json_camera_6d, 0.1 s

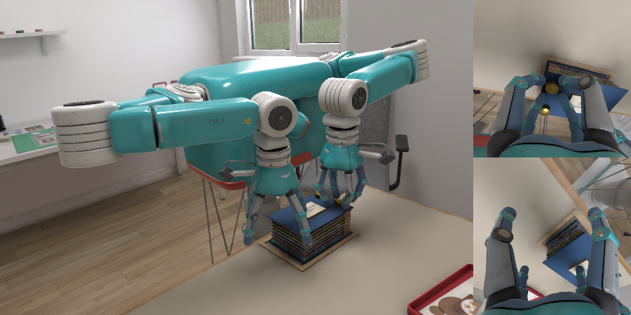R 77 125 664, 9 93 36, 77 -29 56, 126, tips 0 -73 123, 72 0 123, 0 73 123, -72 0 123. L 217 85 730, 8 93 35, 11 34 -94, 31, tips 0 22 123, 22 0 123, 0 -22 123, -22 0 123. Base. Camera 1308, -8 -93 -36
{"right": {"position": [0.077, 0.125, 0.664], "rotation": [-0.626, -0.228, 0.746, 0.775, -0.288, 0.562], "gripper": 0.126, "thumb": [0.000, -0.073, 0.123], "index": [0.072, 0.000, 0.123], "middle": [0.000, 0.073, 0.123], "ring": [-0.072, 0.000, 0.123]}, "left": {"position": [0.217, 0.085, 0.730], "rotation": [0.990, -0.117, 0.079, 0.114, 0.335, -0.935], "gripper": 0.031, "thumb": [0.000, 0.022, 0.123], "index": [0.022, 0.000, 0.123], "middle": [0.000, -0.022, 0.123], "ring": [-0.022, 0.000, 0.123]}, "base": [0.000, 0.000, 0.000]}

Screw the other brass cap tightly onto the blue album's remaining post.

{"right": {"position": [0.077, 0.127, 0.665], "rotation": [-0.627, -0.231, 0.744, 0.776, -0.277, 0.567], "gripper": 0.117, "thumb": [0.000, -0.073, 0.123], "index": [0.073, 0.000, 0.123], "middle": [0.000, 0.068, 0.125], "ring": [-0.072, 0.000, 0.123]}, "left": {"position": [0.217, 0.086, 0.730], "rotation": [0.830, -0.257, 0.495, 0.552, 0.253, -0.795], "gripper": 0.032, "thumb": [0.000, 0.022, 0.123], "index": [0.023, 0.000, 0.123], "middle": [0.000, -0.023, 0.123], "ring": [-0.022, 0.000, 0.123]}, "base": [0.000, 0.000, -0.001]}
